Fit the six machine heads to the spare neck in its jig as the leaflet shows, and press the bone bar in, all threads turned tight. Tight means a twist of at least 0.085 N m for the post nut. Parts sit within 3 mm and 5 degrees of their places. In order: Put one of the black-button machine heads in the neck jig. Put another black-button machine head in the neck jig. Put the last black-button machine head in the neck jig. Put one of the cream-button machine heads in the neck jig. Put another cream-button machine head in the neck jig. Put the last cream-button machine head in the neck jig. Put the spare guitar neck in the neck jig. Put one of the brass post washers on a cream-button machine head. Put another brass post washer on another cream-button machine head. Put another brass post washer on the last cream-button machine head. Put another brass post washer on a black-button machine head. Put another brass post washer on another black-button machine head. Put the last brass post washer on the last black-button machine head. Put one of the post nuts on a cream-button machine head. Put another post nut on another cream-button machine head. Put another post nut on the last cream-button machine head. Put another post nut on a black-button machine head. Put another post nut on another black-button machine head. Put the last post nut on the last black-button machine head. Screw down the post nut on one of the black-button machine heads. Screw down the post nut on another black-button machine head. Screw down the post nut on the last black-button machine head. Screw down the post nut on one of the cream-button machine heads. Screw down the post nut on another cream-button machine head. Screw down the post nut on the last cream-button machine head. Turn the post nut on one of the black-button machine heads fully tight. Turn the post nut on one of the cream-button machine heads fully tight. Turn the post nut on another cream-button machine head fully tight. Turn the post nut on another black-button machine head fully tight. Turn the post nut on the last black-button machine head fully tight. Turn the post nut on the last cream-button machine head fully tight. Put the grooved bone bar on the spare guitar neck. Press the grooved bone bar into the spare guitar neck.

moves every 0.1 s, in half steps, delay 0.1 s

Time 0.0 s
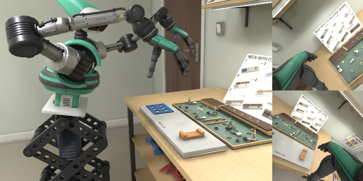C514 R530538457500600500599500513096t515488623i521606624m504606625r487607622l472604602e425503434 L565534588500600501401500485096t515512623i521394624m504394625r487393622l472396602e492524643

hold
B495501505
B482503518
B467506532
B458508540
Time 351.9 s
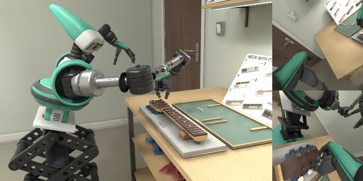C514 R535585552501600501417500556013t515527624i516566625m506544574r490540566l479539560e508546477 L484551633500600501404500473096t515512623i521394624m504394625r487393622l472396602e415548682

R501500494496410500500e515492571
R501498496496432500500e509484555
R500500496496458500500
R500500498498478500500e500484516
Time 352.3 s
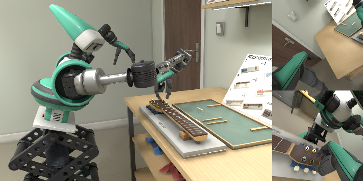C514 R536585551500600501400500496013t515527624i516566625m506544574r490540566l479539560e512544491 L484551633500600501404500473096t515512623i521394624m504394625r487393622l472396602e416548682

hold
hold
R498498500498498500500
hold
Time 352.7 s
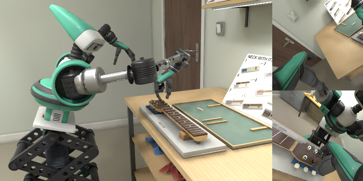C514 R536585551500600501401500486013t515527624i516566625m506544574r490540566l479539560e512542493 L484551633500600501404500473096t515512623i521394624m504394625r487393622l472396602e416548682

hold
R500504500
R500510500
R500518500
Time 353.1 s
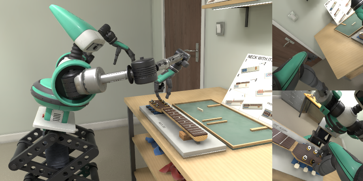C514 R536585551500600500401500485013t515527624i516566625m506544574r490540566l479539560e512542493 L484551633500600501404500473096t515512623i521394624m504394625r487393622l472396602e416548682

R500522500t500502500i499499500
R500520500t500504500i500496500
R500512498t500504500
R500506498t500504500i500496500
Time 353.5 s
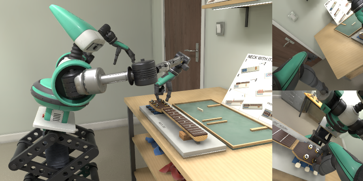C514 R536590551500600500401500485009t515530624i515564625m506544574r490540566l479539560e512544493 L484551633500600501404500473096t515512623i521394624m504394625r487393622l472396602e416548682

Rt500504500i500496500
Ri500496500
Rt500499500i500495500
Ri501495500
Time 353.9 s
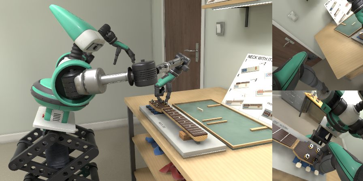C514 R536590551500600500401500485004t515533624i516560625m506544575r490540566l479539560e512545493 L484551633500600501404500473096t515512623i521394624m504394625r487393622l472396602e416548682

Rt500505499i500496499m500500499r500500499l500500499
Rt501511497i502491496m500500497r500500497l500500498
R500500500502514500500t501516495i502487494l501500497
R500500500502538500500t501514496m500500497r500500497
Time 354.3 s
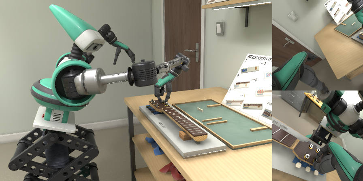C514 R536590551500600500401500486003t515533624i516558625m506544573r490540564l478539558e512545493 L484551633500600501404500473096t515512623i521394624m504394625r487393622l472396602e416548682

R500498500500568500500t501514496m500500497r500500497l501501497e490498451
R500498500500596500500m500500497r500500497
R500498500500614498500i502488496m500500497r500500497l500500498e472498407
R500498500502622500500m500500497r500500497l500500498
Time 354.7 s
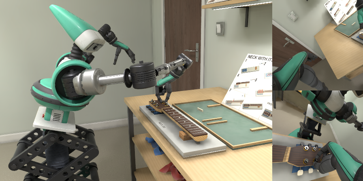C514 R536590551500600499411501546002t514534624i516558625m506545569r490540560l479540555e509545479 L484551633500600501404500473096t515512623i521394624m504394625r487393622l472396602e416548682

R500498500502622500500e453496397
R500500500504622500500i502487495m500500497r500501497l500501498
R502498500502620498500e443488412
R502498500502616498500t503513496m500500497l500501498
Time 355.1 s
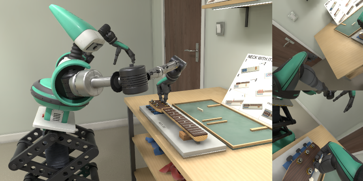C514 R536590551500600500465500594002t514534624i516558625m506545566r490541558l479540553e502544465 L484551633500600501404500473096t515512623i521394624m504394625r487393622l472396602e415548682

R502498500502610498500e453480445
R500498500504604498500i502488496m500500497r499501499l500501499
R500498500502600500500
R500498500502598500500e490474497
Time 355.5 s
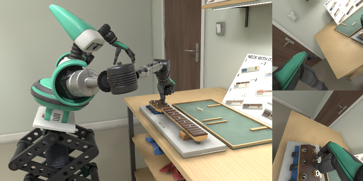C514 R536590551500600500538500593002t515534624i516558625m506545563r490541556l478541551e493541453 L484551633500600501404500473096t515512623i521394624m504394625r487393622l472396602e415548682

R500500500500598500500i502487495r500502499
R502498500500596498500
R502498500500594500500e526464543
R502498500500590500500
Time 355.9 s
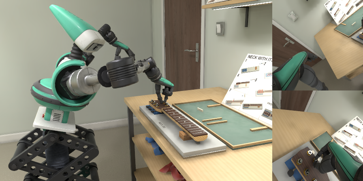C514 R536590551500600500587500550002t515534624i516558625m506545562r490543556l478542551e493536455 L484551633500600501404500473096t515512623i521394624m504394625r487393622l472396602e416548682

R500498498500584498500
R500500500500574498500e530472565
R500498500500568500500
R500498498500562500500
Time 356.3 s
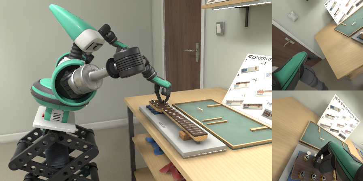C514 R536590551501600501600499497002t513534624i516557625m506545562r490543555l478542551e499530466 L484551633500600501404500473096t515512623i521394624m504394625r487393622l472396602e415548682

R500498498500556500500t505515495i502489496e519484554
R500498498500552500500
R500498498500548500500
R500498498498536500500
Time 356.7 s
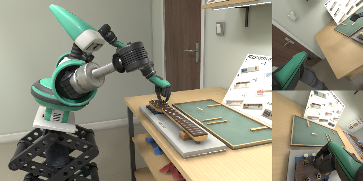C514 R536590551501600501591500460002t512534624i517558625m506545562r490543555l478542551e503526476 L484551633500600501404500473096t515512623i521394624m504394625r487393622l472396602e416548682

R500500498498520500500
Rt508515495
hold
hold
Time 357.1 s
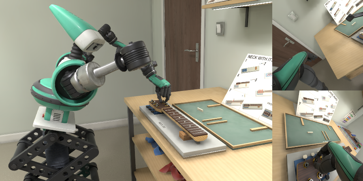C514 R536590551501600500586500448003t512534624i517558625m506545562r490543555l478542551e504526481 L484551633500600501404500473096t515512623i521394624m504394625r487393622l472396602e416548682

R500498500500512500500
R500498500500524500500e504494520
R500500500500530500500
R500500498500530500500t509516495
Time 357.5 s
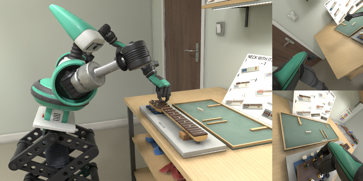C514 R536590551501600500580500440003t512533624i517558625m506545562r490543555l478542551e505526483 L484551633500600501404500473096t515512623i521394624m504394625r487393622l472396602e415548682

R498502500500528500500
R500502500500526502500e501490522
R500504500500516502500t503508498i500495499m500500501r500500501
Rt496502499i500498499m500500503r500499502l501500501
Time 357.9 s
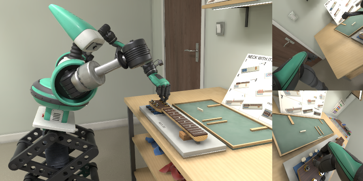C514 R536589551501600501567500426000t520540622i517554624m506545562r490543556l478542551e505524488 L484551633500600501404500473096t515512623i521394624m504394625r487393622l472396602e415548682

Rt496503499i500496499l501499502
Rt497505498i501495498
hold
R500508498500500500500t499503499i501497499l500501500
R500508498500504500500t500499500i500500499
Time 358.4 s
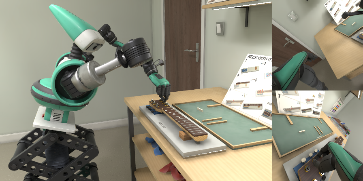C514 R536589551501600501566500425000t519539622i517554624m506545565r490542558l479541553e505524488 L484551633500600501404500473096t515512623i521394624m504394625r487393622l472396602e415548682

Ri500501500
Rt499498500i499502500
R500498498t499497500i499503500m500500499
R500486498t499496501i499504501e492484501
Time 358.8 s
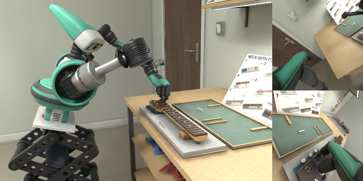C514 R536589551501600501565500424000t520538622i517554623m506545565r490542558l478542553e506524489 L484551633500600501404500473096t515512623i521394624m504394625r487393622l472396602e415548682

R498478498500496502500t499495501i499506501e484468500
R498476500500488500500t500497500e482466498
R496482499500470500500t498496501i499505501m500498503r500499503l500498502
R494492499500448500500t497496501i499505501m500500504r500498504l500498503
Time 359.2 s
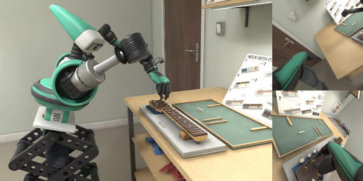C514 R536586551500600501569500428004t519533623i516560624m506545564r490542558l478542553e503519488 L484551633500600501404500473096t515512623i521394624m504394625r487393622l472396602e416548682

R492498497500424500500t497496501m500501505r500498504l500500503
R490500497500404500500t498497501i500503501m500500504r500498503l500500503
R487498496500390500500m500501504r500499503l500500503
R485500496500382500500i500501500m500500502l500500502
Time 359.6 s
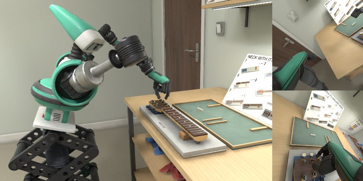C514 R534585551500600500599500485011t516528625i515566626m506544571r490539563l478540557e498523470 L484551633500600501404500473096t515512623i521394624m504394625r487393622l472396602e416548682

R485500496500380500500m500500502r500500502e452556391
R488500498500382500500m500500502l501500501e453552411
R488498498502388500500m500500502r500501502l501499502
R490500497502394502500
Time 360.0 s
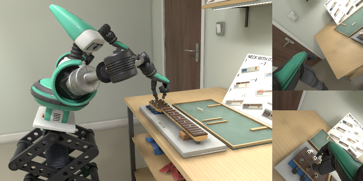C514 R531585550500600499579500561012t516528625i515566625m506544573r490540565l479540559e490533453 L484551632500600501404500473096t515512623i521394624m504394625r487393622l472396602e415548682

R490500497502398502500m500499501
R492498497502398502500
R490498497502396502500e521534507
R490500497500390502500 Le498498500
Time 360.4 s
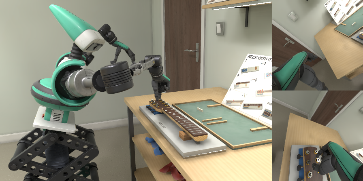C514 R530585549501600500530500596012t516528625i515566625m506543574r490540566l479539560e489539450 L484551632500600501404500473096t515512623i521394624m504394625r487393622l472396602e416548682

R488502498500384502500
R488496500500380502500
R486500498500378504500
R488500500499382504500
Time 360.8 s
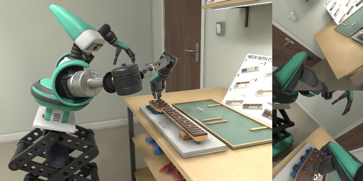C514 R527585549502600500453501588012t516528625i515566625m506543574r490540566l479539560e496542457 L484551632500600501404501473096t515512623i521394624m504394625r487393622l472396602e415547682

R488500500499388504500e549500585
R488500500498406502500e537494574
R490498499498426502500e526490559
R492500499498452502500e515492538
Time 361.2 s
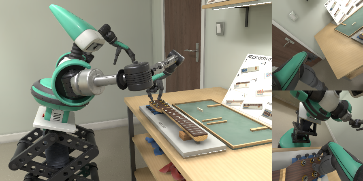C514 R525585548501600501407500536012t516528625i515566625m506543574r490540566l479539560e506543472 L484551633500600501404500473096t515512623i521394624m504394625r487393622l472396602e415547682

R498498500498474500500e507490523
R498502498498490500500
R498502498500496500500
hold
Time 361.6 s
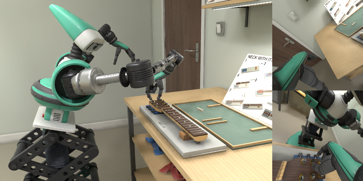C514 R525585548500600500402500519012t516528625i515566625m506543574r490540566l479539560e508542477 L484551633500600501404500473096t515512623i521394624m504394625r487393622l472396602e415547682

hold
hold
R500502500
R500508500
R500516500
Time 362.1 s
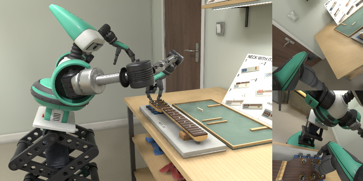C514 R525586548500600501402500519012t516528625i515566625m506543574r490540566l479539560e508542477 L484551633500600501404500473096t515512623i521394624m504394625r487393622l472396602e415547682

R500522500t500504500i500498500
R500520500t499506500i500496500
R500514500i500496500
R500506500t499506500i500496500
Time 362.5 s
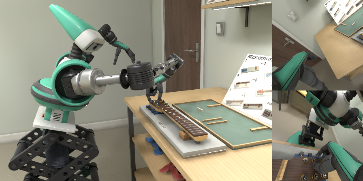C514 R525590548500600501402500519005t515533625i515563625m506543574r490540566l479539560e508544477 L484551633500600501404500473096t515512623i521394624m504394625r487393622l472396602e415547682

Rt500501499i500495500
Rt500500499
Rt500503499i500499500
Rt501509498i501495498m500500499r500500499l500500499
Rt502515496i502490496m500500497r500500497l500500497
